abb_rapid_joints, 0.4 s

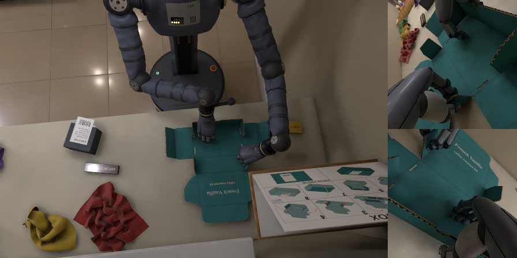R joints 39 0 -59 91 7 -96 62, 497 72 21, -11 1 -99, 99 -3 -11, 55, tips 15 12 124, 21 81 125, 4 82 125, -13 82 122, -27 85 110. L joints 50 22 -26 59 67 -87 -88, 642 215 48, 22 5 -98, 8 99 7, 0, tips 15 -39 124, 23 -52 125, 6 -51 123, -10 -40 64, -21 -39 58. Torso joints 708. Base. Camera 801 -30 1279, -24 2 -97, 10 100 0
T_ROB_R: MoveAbsJ [38.6,0.0,-59.3,91.4,6.6,-96.2,61.6], vmax, fine, tool0;
T_ROB_R: g_MoveTo 54.7;
T_ROB_R: Set_thumb [15.0,11.8,124.0];
T_ROB_R: Set_index [21.5,81.3,125.1];
T_ROB_R: Set_middle [3.7,81.7,125.0];
T_ROB_R: Set_ring [-12.6,82.5,121.8];
T_ROB_R: Set_little [-27.4,84.9,109.5];
T_ROB_L: MoveAbsJ [50.2,22.4,-25.8,58.6,66.8,-87.5,-88.0], vmax, fine, tool0;
T_ROB_L: g_MoveTo 0.0;
T_ROB_L: Set_thumb [14.8,-38.9,123.6];
T_ROB_L: Set_index [23.0,-52.4,125.1];
T_ROB_L: Set_middle [6.1,-51.2,123.4];
T_ROB_L: Set_ring [-10.0,-40.4,64.4];
T_ROB_L: Set_little [-21.4,-39.0,57.8];
Set_torso [707.7];
Set_base [0.0,0.0,0.0];

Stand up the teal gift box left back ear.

T_ROB_R: MoveAbsJ [38.5,-0.2,-59.0,89.9,7.6,-95.8,61.1], vmax, fine, tool0;
T_ROB_R: g_MoveTo 57.1;
T_ROB_R: Set_thumb [14.9,12.8,125.0];
T_ROB_R: Set_index [21.7,87.2,126.1];
T_ROB_R: Set_middle [3.3,83.6,126.2];
T_ROB_R: Set_ring [-12.6,82.8,121.8];
T_ROB_R: Set_little [-27.3,84.9,109.5];
T_ROB_L: MoveAbsJ [35.3,28.7,-21.1,81.9,64.9,-75.0,-88.9], vmax, fine, tool0;
T_ROB_L: g_MoveTo 0.2;
T_ROB_L: Set_thumb [19.9,-69.4,107.2];
T_ROB_L: Set_index [19.3,-33.4,116.3];
T_ROB_L: Set_middle [5.0,-38.8,116.1];
T_ROB_L: Set_ring [-10.0,-40.4,61.4];
T_ROB_L: Set_little [-20.3,-40.0,55.1];
